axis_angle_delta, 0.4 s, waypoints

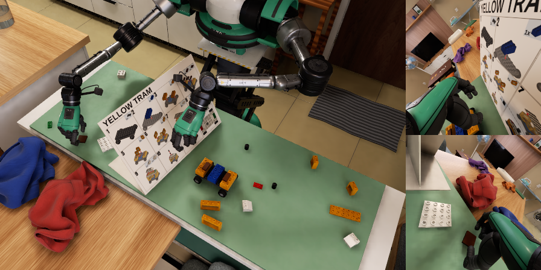R 703 -257 25, 0 0 -100, 89 45 0, 24, tips 16 20 106, 16 74 108, 6 43 74, -10 40 66, -21 39 60. L 579 138 145, 0 -1 -100, -100 6 0, 39, tips 15 -20 125, 24 -74 126, 6 -74 126, -10 -40 66, -21 -39 59. Base. Camera 1111 545 1017, -53 -33 -78, -53 85 0

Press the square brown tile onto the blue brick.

right position: 0.1 -0.1 -0.9; rotation: -0.21 -0.06 0.98 0.2; gripper: 2.4; thumb: 0.0 0.0 0.0; index: 0.0 0.0 0.0; middle: 0.0 0.0 0.0; ring: 0.0 0.0 0.0; little: 0.0 0.0 0.0
left position: 0.0 -0.1 0.0; gripper: 3.9; thumb: 0.0 -0.1 -0.1; index: 0.0 0.0 0.0; middle: 0.0 0.0 -0.1; ring: 0.0 0.0 -0.1; little: 0.0 0.0 0.0
base: 0.0 -0.1 0.0
